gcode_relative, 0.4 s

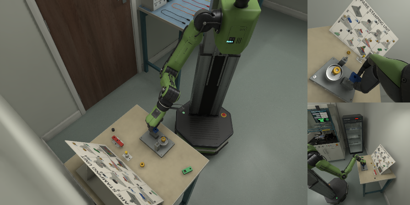R 525 -391 94, -9 -11 -99, 76 -65 0, 10, tips 15 30 124, 15 64 125, 7 45 63, -10 43 55. Camera 1114 -319 1075, -61 -7 -79, -9 100 -2

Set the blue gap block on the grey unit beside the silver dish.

G91 G1 X0.7 Y0.3 Z-11.3 A0.1 B0.5 C1.0 S0.0
